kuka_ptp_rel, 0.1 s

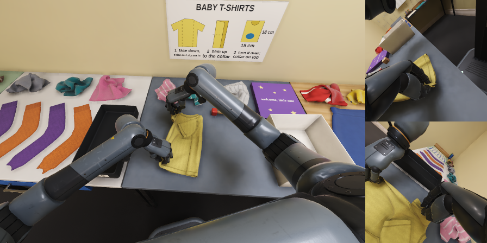R joints 30 31 -26 97 65 -76 -36, 583 -103 126, 1 1 -100, 30 95 2, 0, tips 17 42 121, 24 57 124, 6 56 124, -13 51 121. L joints 30 36 -54 112 66 -73 -44, 407 4 45, 3 10 -99, 30 95 10, 0, tips 17 -45 121, 25 -59 124, 6 -58 124, -13 -54 121. Torso joints 696. Base. Head -14 53. Camera 123 -18 663, 59 -15 -79, -25 -97 0

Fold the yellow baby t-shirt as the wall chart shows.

R: PTP_REL {A1 -1.49, A2 0.36, A3 1.06, A4 0.38, A5 0.77, A6 1.08, A7 -1.26}
L: PTP_REL {A1 0.31, A2 -0.25, A3 -0.75, A4 0.56, A5 -1.27, A6 -0.61, A7 1.48}
